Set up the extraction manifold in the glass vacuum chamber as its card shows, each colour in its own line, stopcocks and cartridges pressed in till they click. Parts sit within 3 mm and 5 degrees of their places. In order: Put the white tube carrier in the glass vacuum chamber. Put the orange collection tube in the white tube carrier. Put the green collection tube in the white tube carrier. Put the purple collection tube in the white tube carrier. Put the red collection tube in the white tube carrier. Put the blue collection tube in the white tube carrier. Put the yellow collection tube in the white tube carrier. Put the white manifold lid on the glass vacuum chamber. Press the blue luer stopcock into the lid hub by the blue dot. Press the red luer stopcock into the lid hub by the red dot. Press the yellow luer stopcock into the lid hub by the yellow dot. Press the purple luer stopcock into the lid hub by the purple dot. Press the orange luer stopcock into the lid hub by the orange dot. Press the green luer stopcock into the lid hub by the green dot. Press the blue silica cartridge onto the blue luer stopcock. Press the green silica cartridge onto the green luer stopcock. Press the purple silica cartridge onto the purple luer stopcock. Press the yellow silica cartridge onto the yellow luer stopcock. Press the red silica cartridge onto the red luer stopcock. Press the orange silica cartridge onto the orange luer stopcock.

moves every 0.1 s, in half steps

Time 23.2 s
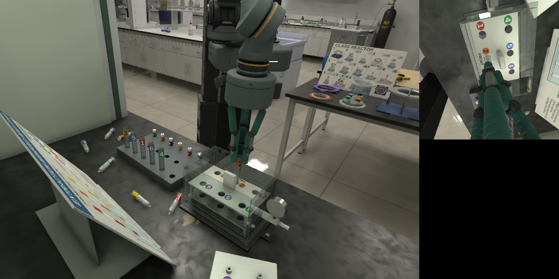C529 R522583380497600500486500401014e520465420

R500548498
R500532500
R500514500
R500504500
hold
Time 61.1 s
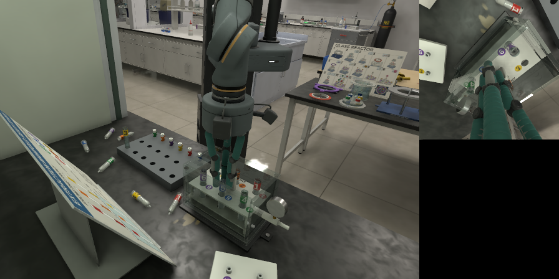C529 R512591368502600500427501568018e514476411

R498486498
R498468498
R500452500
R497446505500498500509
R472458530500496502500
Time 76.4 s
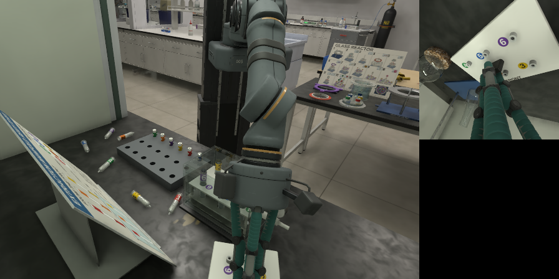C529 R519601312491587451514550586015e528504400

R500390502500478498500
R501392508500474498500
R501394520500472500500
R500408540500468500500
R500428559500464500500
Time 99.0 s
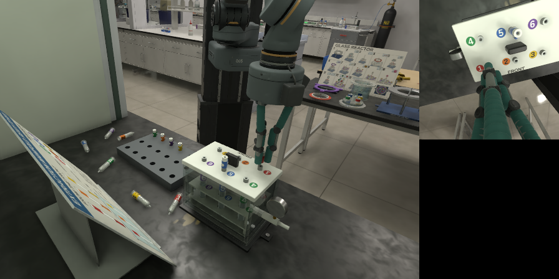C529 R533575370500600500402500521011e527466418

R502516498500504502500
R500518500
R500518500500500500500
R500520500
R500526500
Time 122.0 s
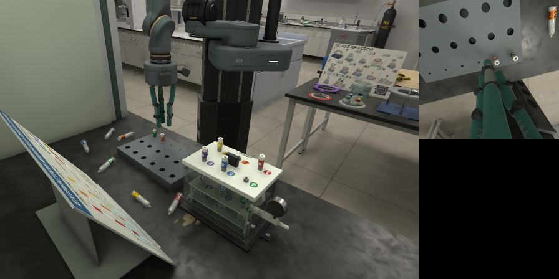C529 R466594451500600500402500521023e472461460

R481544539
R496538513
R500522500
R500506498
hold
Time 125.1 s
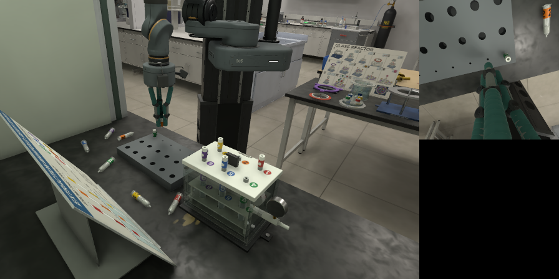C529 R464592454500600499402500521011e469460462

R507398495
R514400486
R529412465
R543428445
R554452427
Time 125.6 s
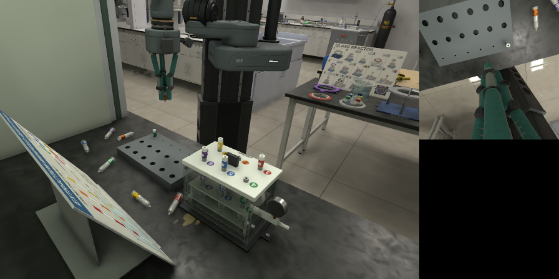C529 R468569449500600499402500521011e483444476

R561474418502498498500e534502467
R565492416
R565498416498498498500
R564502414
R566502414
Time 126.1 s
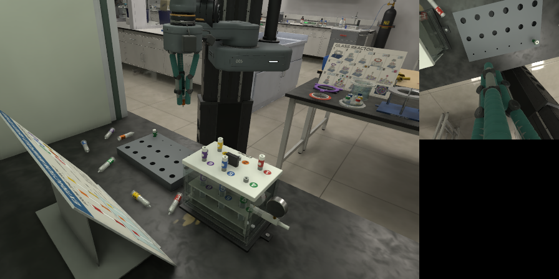C529 R487564425500600500402500520011e493446463

R565502416500498500500
R565502416
R565502416
R565500416
R565500416498498498500
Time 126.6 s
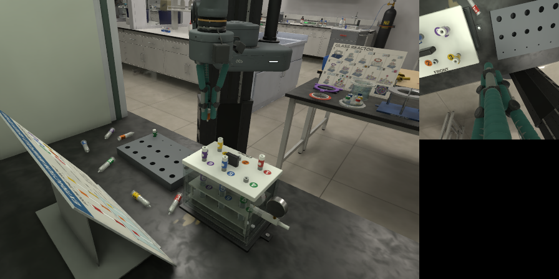C529 R503565405500600501402500519011e503451445

R565502416
R565502416498498500500
R561504420
R544522441
R525538466496500501500
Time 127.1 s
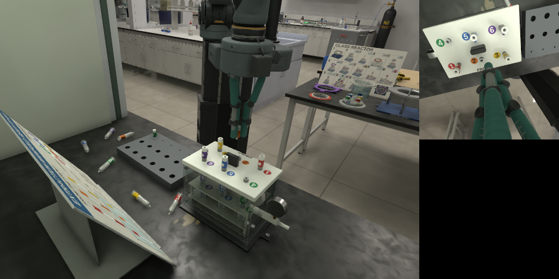C529 R521567382500600502402499518011e515459429

R510540484
R501532496
R498520500
hold
R500500502
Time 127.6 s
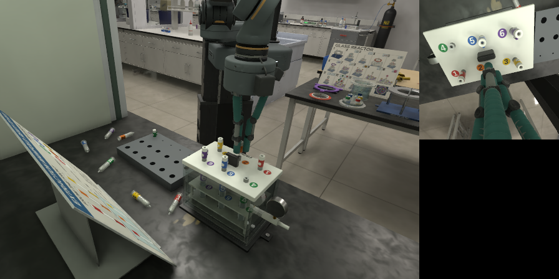C529 R522574380500600500402500517011e516463426

hold
R500500500500500502500
hold
R500502500500498500500
R500506500502496500500
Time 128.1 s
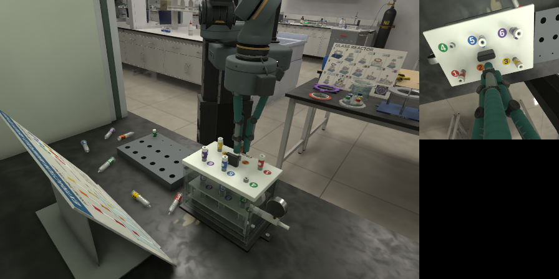C529 R522574380499600500401499517011e516463426

R498512500
R500516498
R500516500
R500518500
R500518500
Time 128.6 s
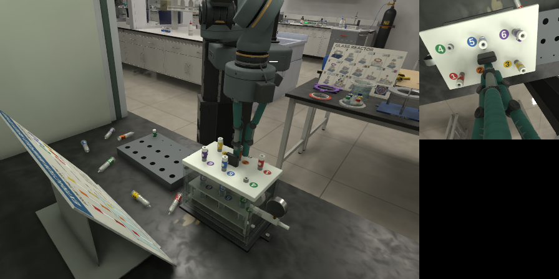C529 R522577380499600501401499516011e517465424

R500524500
R500528500
hold
R500520500
R500510500
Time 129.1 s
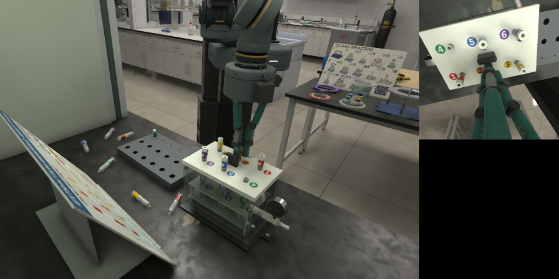C529 R522578380499600500401499516011e517465424

R500504500
R500498500e497502505
R500496500e497502505
hold
hold
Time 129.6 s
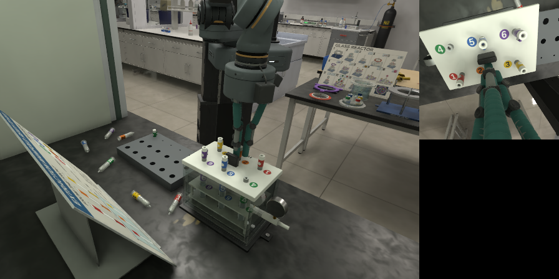C529 R522577380499600500401499516011e516466425

R500496500
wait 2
R502498500
R502500500500500502510
R502500500500500502506
hold
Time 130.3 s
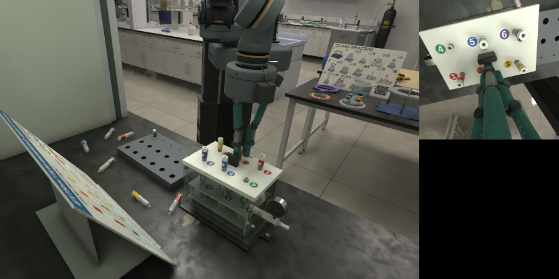C529 R522577380499600501401499516017e517466424

hold
R498500500
hold
hold
R500486500
R500470500500500498506
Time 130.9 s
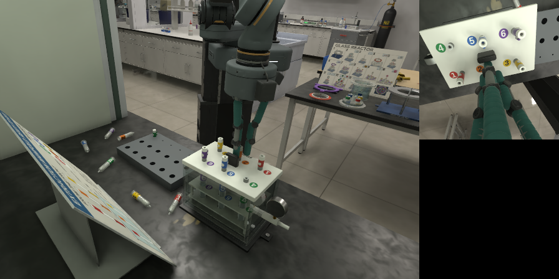C529 R522575380499600501401499516017e516465425

R500456500
R495450507500500498500
R476464532
R452484559500502500500
R437498578
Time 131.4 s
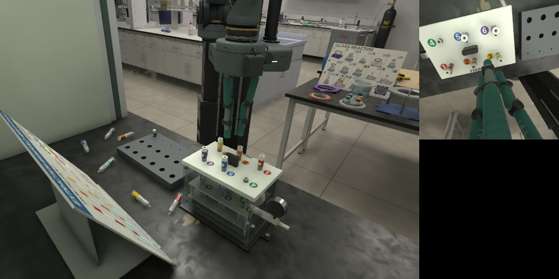C529 R515567388500600500401500517023e512457433

R433506582
R435510582
R435510580502502500500
R435508580
R433508582
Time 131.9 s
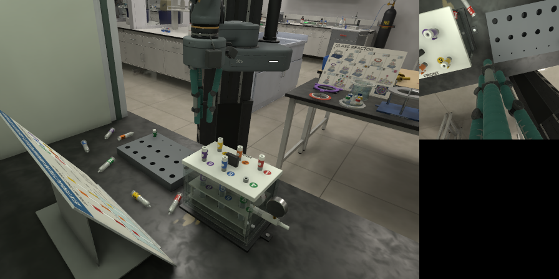C529 R497569410500600500401500517023e500451448

R433508582500502500500
R435510582
R435510582502502502500
R435508582e459496552
R433508580
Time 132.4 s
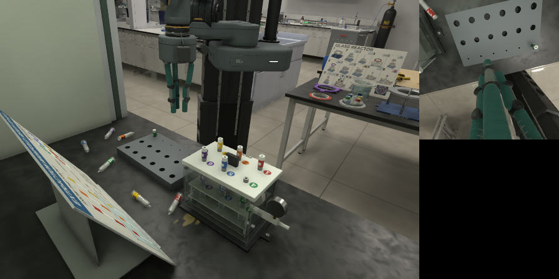C529 R479571432500600500402500518023e488448462

R433508582502502500500
R433510580
R435510580
R435514582
R438524578500502502500
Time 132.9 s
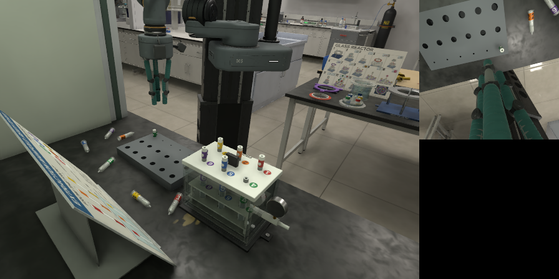C529 R463574452500600500402500519023e476447476

R452552559
R467578539
R482592517
R494590503
R500570500
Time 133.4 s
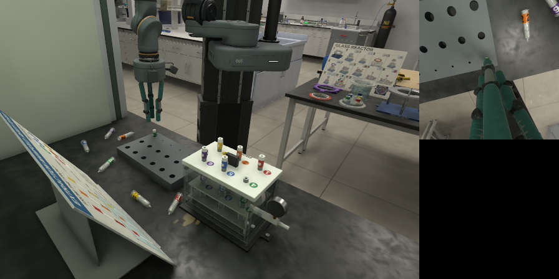C529 R455596462500600500402500520023e461462469

R502544498
R500520498e489520477
hold
hold
hold
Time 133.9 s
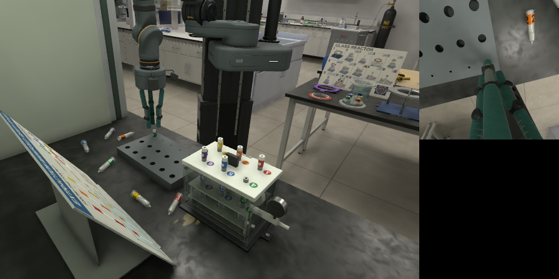C529 R455600461500600500402500520023e458467464

hold
hold
R500512500
R502524502500502500500
R502534502
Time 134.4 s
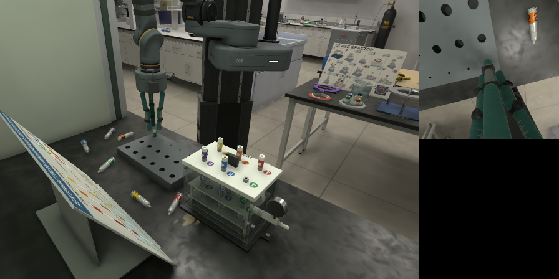C529 R456603462500600500402500521023e457469463

R500536500
R500532500
R500526500
R500514500500500500500
R500504500
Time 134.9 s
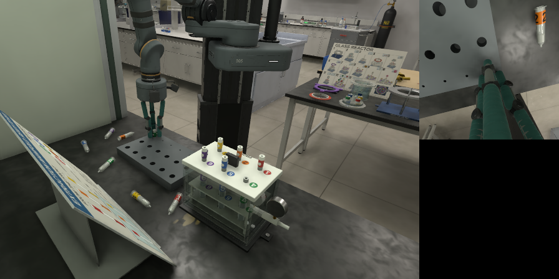C529 R456610462500600500402500521023e454477460

hold
R500500500500500500477
hold
hold
hold
hold
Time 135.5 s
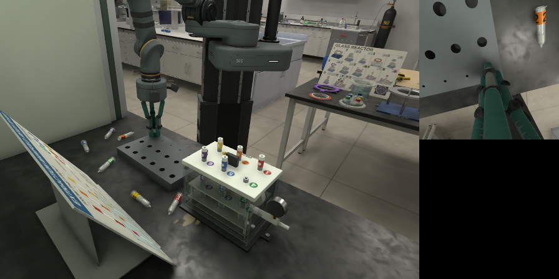C529 R456610462500600500402500521012e454477460

hold
hold
hold
hold
hold
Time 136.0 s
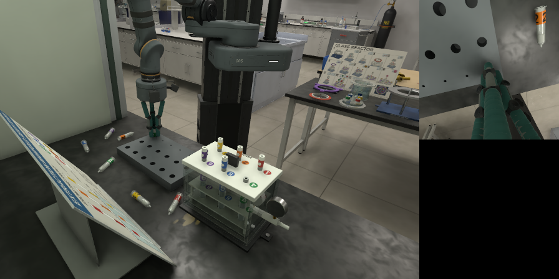C529 R456610462500600500402500521011e454477460

R500484500
R500464500
R500438500
R500414500
R502400500
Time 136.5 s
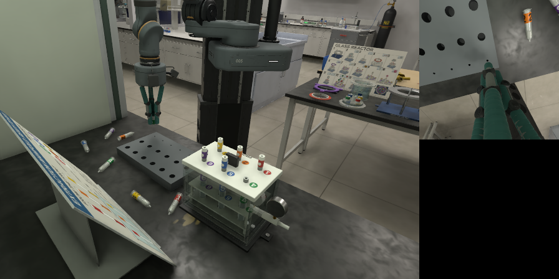C529 R455594462500600500402500521011e459464466

R504394497
R509394491
R515400480
R528414458
R541432435502498498500
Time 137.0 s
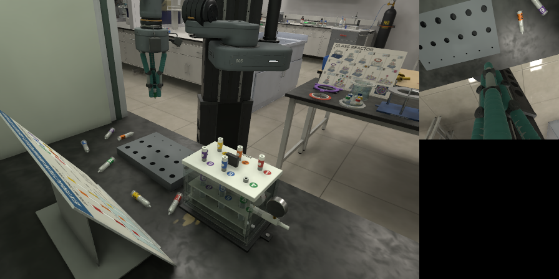C529 R459570457499600500402499521011e477444480

R553458418
R558480409
R559494405
R561500406e526512442
R561502408498498498500
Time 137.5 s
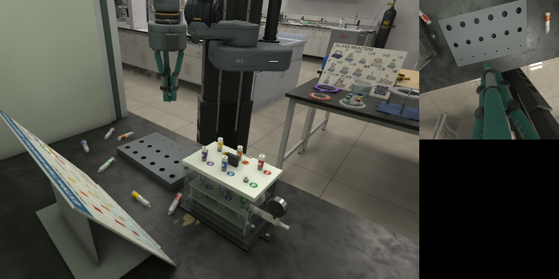C529 R476564431500600501402499520011e487444468

R560502409
R559502407
R559502407
R560500409
R560500409498498500500
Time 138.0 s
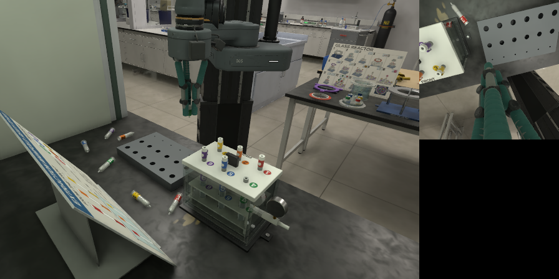C529 R490565409500600501402500520011e496449450

R560502409
R560502409
R560502409
R560500409498498500500
R560500409
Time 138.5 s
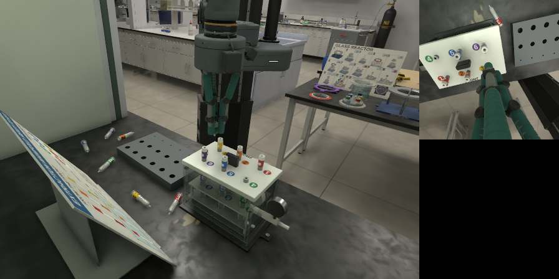C529 R508565382500600501402500518011e507457432

R559502407
R559502407
R558504413
R543520433
R526536458496498501500
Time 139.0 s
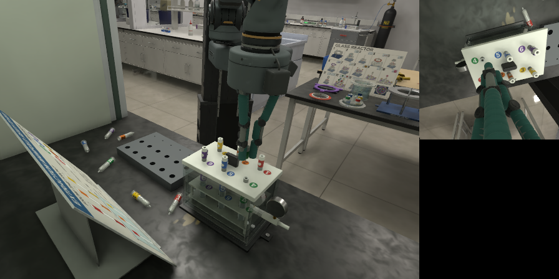C529 R523568361500600501402500518011e519470415

R511540478
R501534492
R498520500
R500506502500500500500
hold
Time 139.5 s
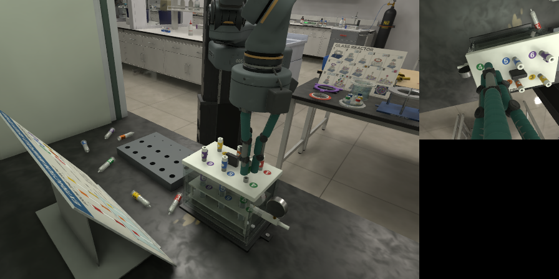C529 R523574359500600500401500517011e520475412

hold
R498506498500504500500
R498510498500508500500
R500514498500508502500
R500516500
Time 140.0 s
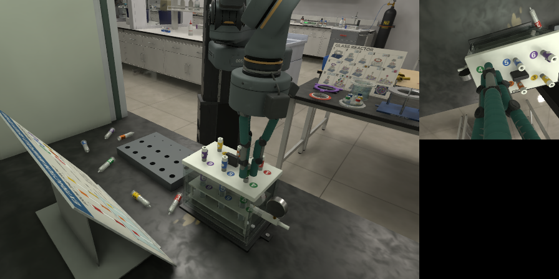C529 R523576359499600500402499522011e521476412

R500518500
R500520500
R500522500
R500528500
R500530498
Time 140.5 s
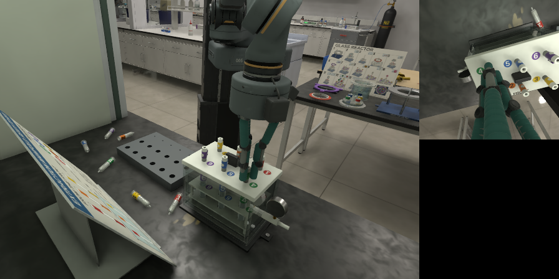C529 R523578359499600499402499522011e521477411

R498526498
R498518498
R498508500
R498502500
R500498500
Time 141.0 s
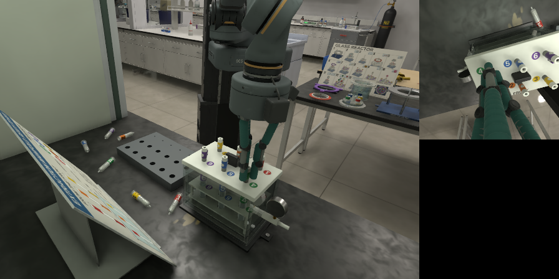C529 R523578359499600500402499522011e521477411

hold
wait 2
R500500500500500500510
R500500500500500500508
hold
hold
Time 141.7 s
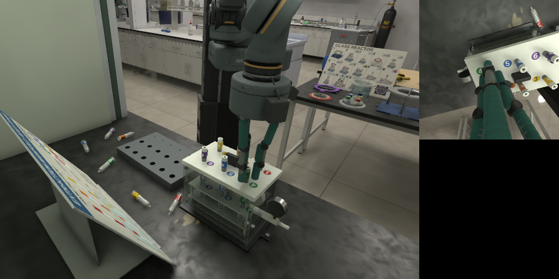C529 R523578359499600500402499522019e521477411

hold
hold
R500486500
R500470500500500498515
R498454500
R491448505
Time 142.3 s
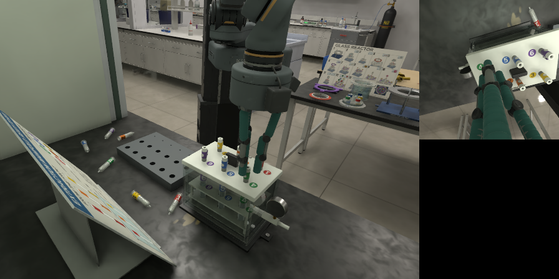C529 R523572359500600500402500522025e520474413

R465460525500502500500e472470528
R432480548500504500500
R412494563502506500500
R410498565502506498500
R414502565
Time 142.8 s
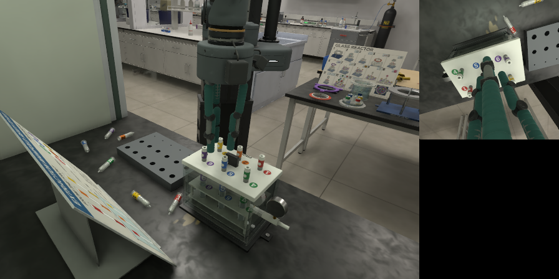C529 R506566371500600500403500525034e508464423

R414502565502504500500
R412500563502506502500
R410500564500506500500
R412502565500506500500
R412502565
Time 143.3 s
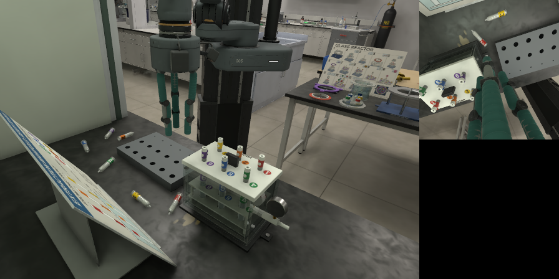C529 R482566388500600499404501530034e493458436

R412500563502504502500
R412502563502506500500
R412502563502506500500
R410502564500506500500
R412500563500506502500
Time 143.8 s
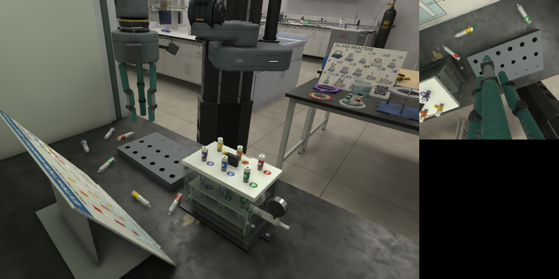C529 R458567405501600499406501534034e479456447

R412500565
R412500563502504500500
R412502563500506500500
R412502563500506500500
R412502565500506502500
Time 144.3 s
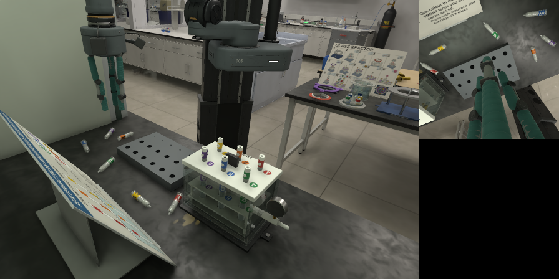C529 R434567423501600500408501538034e465457458

R412500563498506500500
R412500563496506499500
R412502563
R412506563498504500500
R418522558500506500500
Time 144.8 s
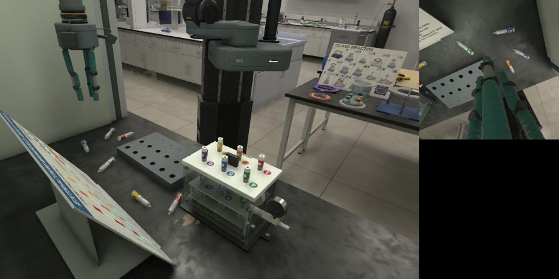C529 R411568440502600497409503542034e451462469

R423540556500506500500
R439568541e449556524
R458588528
R480602513500502502500
R492606503
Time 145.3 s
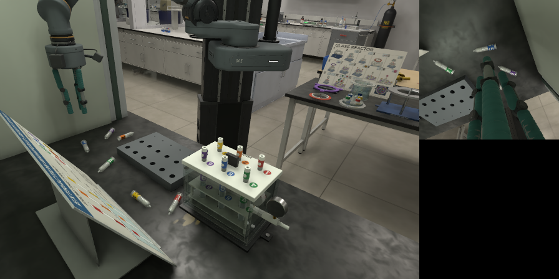C529 R397584450503600498411504545034e437478473

R499606496
R502600498
R502576498
R502548498498500502500
R501522496
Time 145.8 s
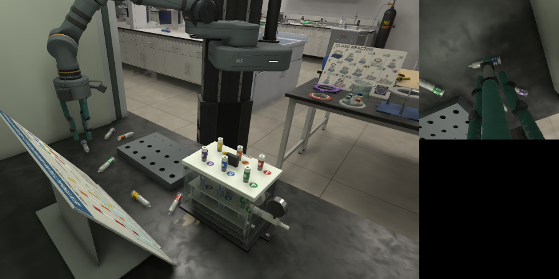C529 R397608450503600498411503546034e432493470

hold
hold
hold
R500508500
R500516500
